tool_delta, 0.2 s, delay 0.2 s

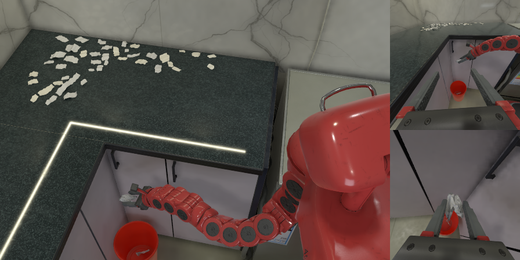R -258 1349 720, -66 67 34, 38 -9 92, 39. L -299 1133 371, -1 37 93, 100 -4 2, 80. Camera 2036, 0 79 62, 100 0 0

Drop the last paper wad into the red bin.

R428482576512499494498 L500500500500500500500
